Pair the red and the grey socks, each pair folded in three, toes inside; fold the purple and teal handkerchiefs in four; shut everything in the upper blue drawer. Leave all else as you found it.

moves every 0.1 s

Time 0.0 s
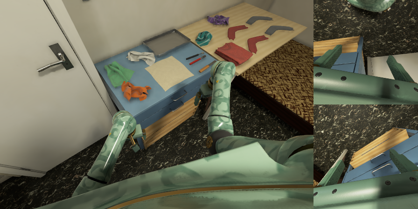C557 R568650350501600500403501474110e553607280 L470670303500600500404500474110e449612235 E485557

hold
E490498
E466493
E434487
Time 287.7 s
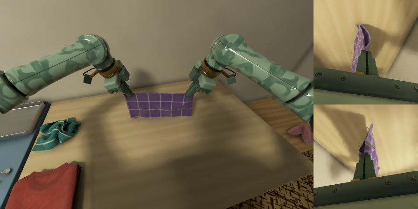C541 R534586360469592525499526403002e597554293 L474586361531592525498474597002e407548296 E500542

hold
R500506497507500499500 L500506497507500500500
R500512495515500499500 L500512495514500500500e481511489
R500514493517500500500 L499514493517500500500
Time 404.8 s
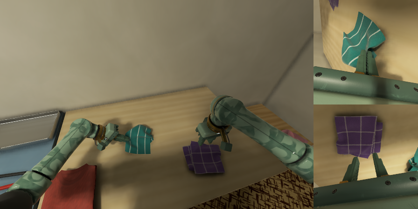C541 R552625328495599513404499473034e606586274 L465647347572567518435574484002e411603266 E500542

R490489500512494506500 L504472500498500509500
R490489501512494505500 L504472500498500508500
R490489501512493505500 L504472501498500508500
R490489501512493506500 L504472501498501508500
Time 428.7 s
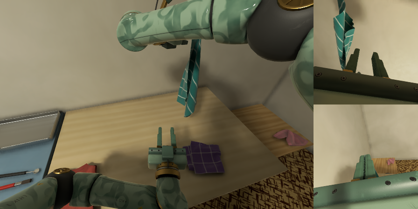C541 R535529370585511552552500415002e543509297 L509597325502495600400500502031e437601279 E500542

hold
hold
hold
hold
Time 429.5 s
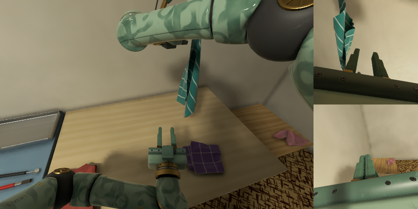C541 R535529370585511552552500415002e543509297 L510597325502495600400500502031e437601279 E500542

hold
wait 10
L505495505
L510489511
L514486515
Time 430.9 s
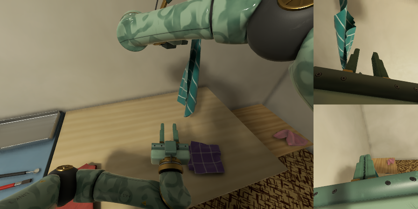C541 R535529370585511552552500415002e543509297 L512594328502495600400500502031e439600281 E500542

L515485517500500500500
L516483519e516486513
L517482520e517484514
L517481520e517484513
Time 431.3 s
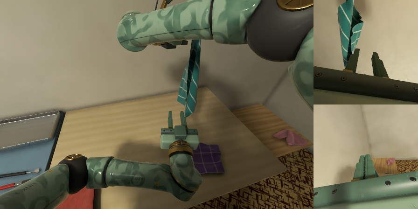C541 R535529370585511552552500415002e543509297 L520587337502495600400500502031e446595286 E500542

L518481520500500500500e517484512
R500499499 L517482519
L515483518
L513486516
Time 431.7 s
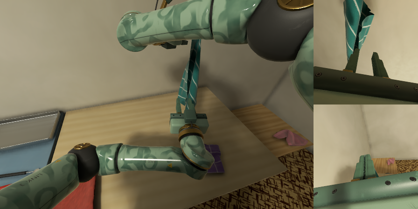C541 R535529370585511552552500415002e543509297 L527580346501495600400500501031e453588290 E500542

L511488512
L506493506
hold
hold
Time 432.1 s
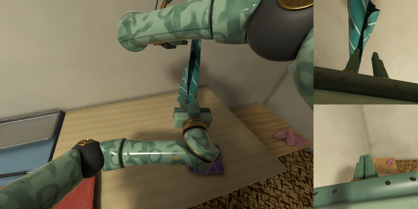C541 R535529370585511552552500415002e543509297 L529577348502495600400500502031e456585292 E500542

hold
L500499500
L501500502500499500497
L502501505500497500500
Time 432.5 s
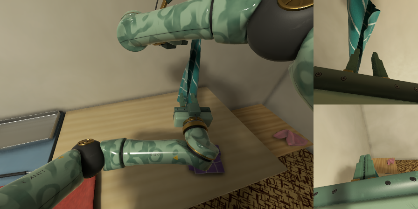C541 R535529370585511552552500415002e543509297 L529577349500495600400500500028e457585292 E500542

L503502506500495500497
L504502507500495500500
L504502507500495500500
L503502507500495500500
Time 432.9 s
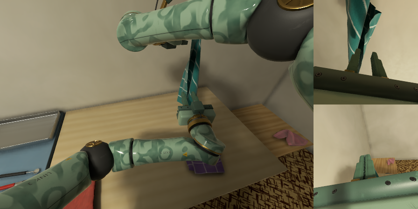C541 R535529370585511552552500415002e543509297 L531579353492495600400500492027e463585290 E500542

L502503508500496500500
L500503510500498500500e505494503
L499504511500500500497e501493505
L498504513500500500497
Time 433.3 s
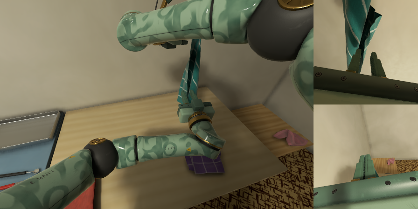C541 R535529370585511552552500415002e543509297 L531580357489495599401500489024e465582290 E500542

L498504513
L499504512
L499506509
L499509504
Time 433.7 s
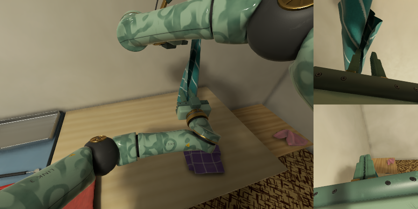C541 R535529370585511552552500415002e543509297 L530583362489494599401500489024e466581291 E500542

L499511500
L499511499
L499510499
L499510499
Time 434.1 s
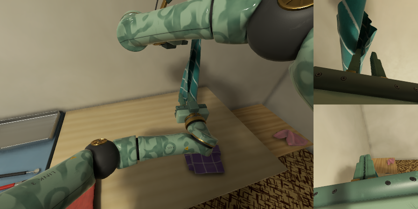C541 R535529370585511552552500415002e543509297 L530588362489495599401500489024e466583290 E500542

L500511498
L500510497
L500509497e500501499
L499509497
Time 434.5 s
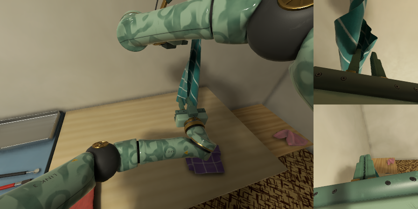C541 R535529370585511552552500415002e543509297 L530593361490495599401500490024e466584289 E500542

L499509496
L499509496
L500507497
hold
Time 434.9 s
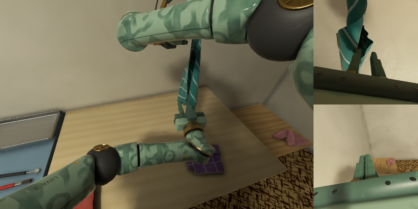C541 R535529370585511552552500415002e543509297 L530596360489495599401500489024e467586288 E500542

hold
hold
hold
hold
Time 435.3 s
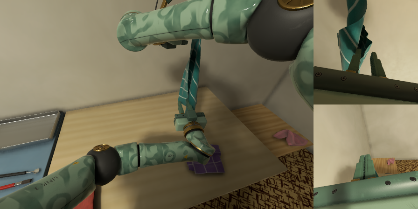C541 R535529370585511552552500415002e543509297 L530596360489495599401500489024e467586288 E500542

hold
hold
hold
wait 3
L500500500500500500496
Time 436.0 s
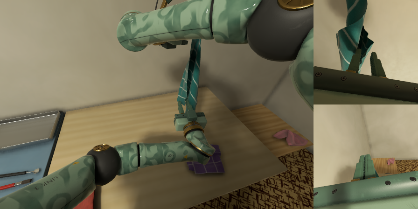C541 R535529370585511552552500415002e543509297 L530596360489495599401500489024e467586288 E500542

L501500502
L502499503
L502499502
hold
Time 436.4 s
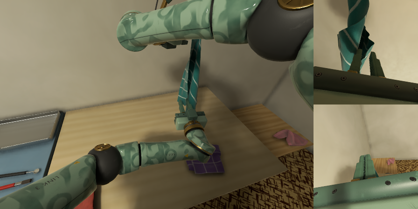C541 R535529370585511552552500415002e543509297 L530596361489495599401500489020e468585288 E500542

hold
L499499500500500500480
hold
hold
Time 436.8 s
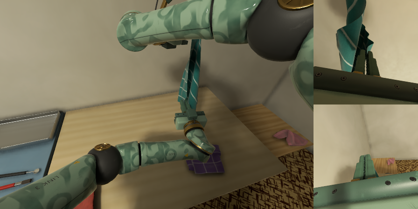C541 R535529370585511552552500415002e543509297 L530596361489495599401500489002e468585288 E500542

L500500499
hold
hold
hold
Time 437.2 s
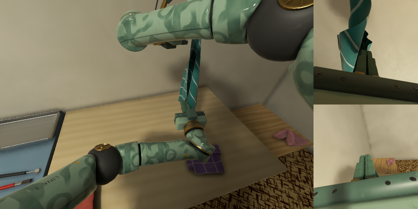C541 R535529370585511552552500415002e543509297 L530596361489495599401500489002e468585288 E500542

hold
hold
hold
hold
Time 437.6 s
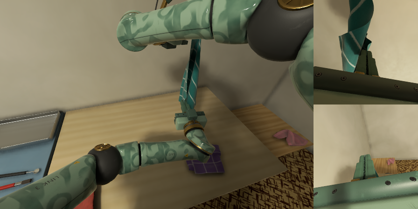C541 R535529370585511552552500415002e543509297 L530596361489495599401500489002e468585288 E500542

hold
hold
hold
R501501497501500503500 L494499498499502503500
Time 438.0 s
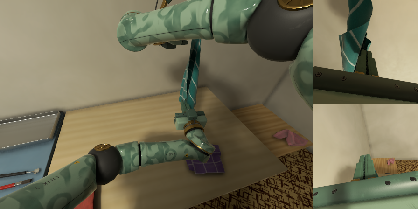C541 R535529370585511552552500415002e543509297 L530596361489495599401500489002e468585288 E500542

R501503494501501506500 L488498497498504506500
R501503492501501508500 L485497497497505507500
R501504492501501509500 L483497497497505507500
R502505491501501510500 L483497497497506508500e468493512
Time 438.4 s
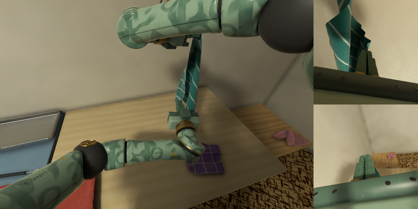C541 R535530367584519551551507414002e545506296 L524595360497498600401490497002e456586291 E500542

R502505491501501510500 L482496498496506509500
R501506491501501510500 L480496497495507510500
R501507490501501511500 L480495496495507510500
R501507489501501512500 L480494497496507511500
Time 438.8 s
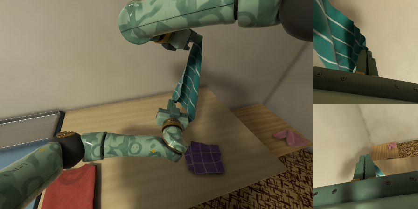C541 R536533364580531551549516414002e549501294 L516593359508505600403476509002e441581296 E500542

R501508489501501512500 L479494496496507512500
R500509489501501512500 L479494496495508511500e465478507
R499510489501501513500 L478493496494508511500e466474507
R499510489501501514500 L478492496494509512500e466473504
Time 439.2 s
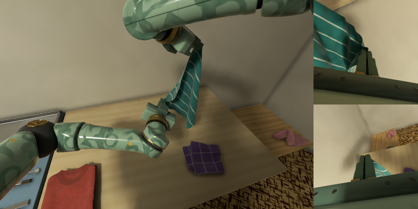C541 R536537359573545551544527414002e555498293 L506591357518515597411461522002e425572299 E500542

R499510488502501514500 L479492496495509513500e467472501
R499510488502501514500 L478493495494509513500e469470500
R499510488501501514500 L478493495494509513500e470469498
R498510488501501514500 L478492495494509513500e471468496
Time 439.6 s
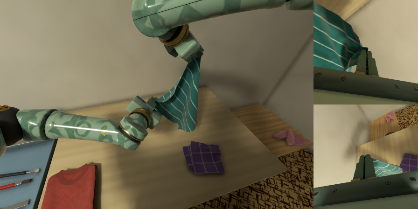C541 R535542354563558552536538415002e563496292 L497588355527527592424447538002e411560299 E500542

R498510488501501514500 L478491495494509513500e474466494
R498511488501501514500 L478492495494509513500
R498512488501501514500 L479491495494509513500
R497512489501501514500 L480491495494509513500
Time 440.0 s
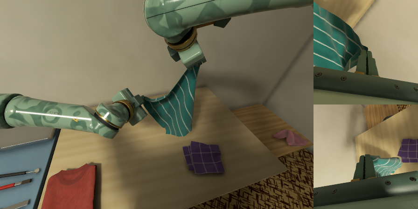C541 R534547349550569553526546415002e571496291 L487584353533540586442437552002e400546295 E500542

R496512489501501514500 L480491495494509513500
R496513488502501513500 L480490495494508512500
R496513488502501513500 L481490495494508512500
R495512489501501514500 L483489495494509512500
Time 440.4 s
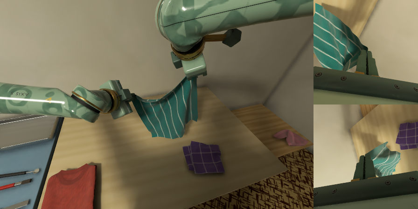C541 R532553344536576554514553416002e580498290 L479580350535554577462433564002e392533289 E500542

R495512490501500513500e511506500 L484490495494508512500e492470488
R495513490501500512500e519513502 L484490495495508512500
R495513489501501513500 L485490495495508512500
R495512490501501512500 L486490495495507511500
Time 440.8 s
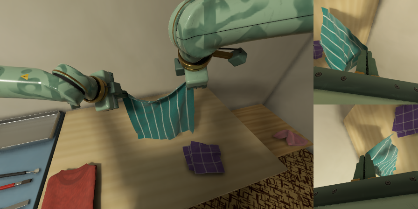C541 R530559340520581556503556417002e587503291 L472576348533565568483433572002e389522284 E500542

R495512491501501511500 L487490495495507510500
R494512491501500511500 L487490495495507510500
R494511492501500510500 L489490496496507510500
R495510492501501510500 L490491496496506509500
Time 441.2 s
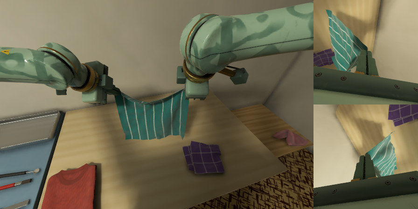C541 R527564336508582557493557418002e593507291 L466572346530574560501437578002e388515280 E500542

R495510493501501509500 L491492496496506508500
R494509493501500508500 L492492496497505508500
R495507494501500507500 L493493497497504507500
R497504496500500504500 L496496498498503504500
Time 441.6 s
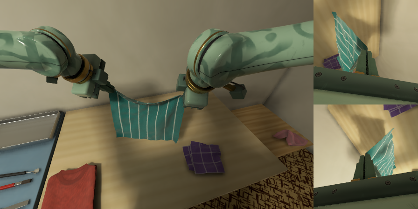C541 R525568333498581558485557419002e597512291 L463569345525580554514442580002e388511278 E500542

R499501499500500502500
hold
hold
hold
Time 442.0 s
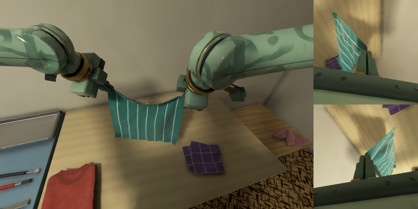C541 R524568333496581558484557419002e597512291 L462568345525581553516443580002e388511278 E500542

R501500499
L500500500
R500501500e499498501 L500501500e501495500
Re498496501 Le502492501
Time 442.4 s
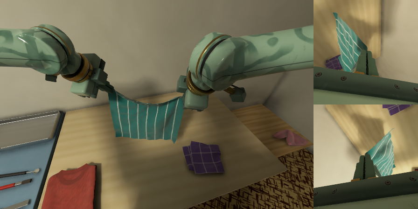C541 R525570333497581558485557419002e597513291 L462570345525581553516443580002e388511278 E500542

Re498495501 Le502491501
Re498495501 Le501492502
Re498493501 Le501490502
Re498493501 Le502489502
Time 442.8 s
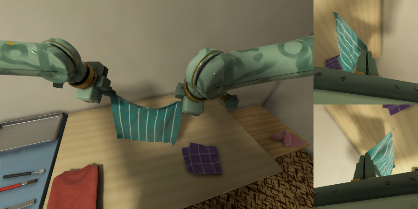C541 R525577336497581558485557419002e596517294 L462577347525581553516442580002e389514281 E500542

Re498493501 Le502490502
Re498494501 L500499499e501491502
R500499499e499494501 Le501492501
Re499495500 L500499499e501494501
